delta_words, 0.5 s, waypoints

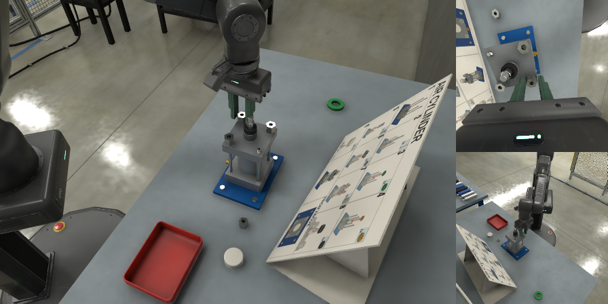R 10 498 539, 0 100 0, -85 0 52, 26. Base. Camera 660, -3 76 65, 100 4 0

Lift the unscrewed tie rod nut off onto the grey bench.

R right 1 cw 15 close 26 B500500500
